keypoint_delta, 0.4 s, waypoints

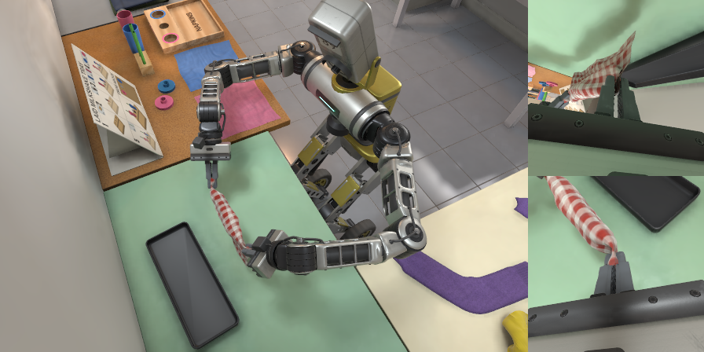R -161 909 578, 1 72 -69, -100 0 0, 3. L -50 908 372, -58 72 38, -55 0 -84, 7. Base. Camera 1022, -1 83 55, 100 1 0

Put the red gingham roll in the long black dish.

R499549404436489494446484502 L498550443472484434454490432 B500500500
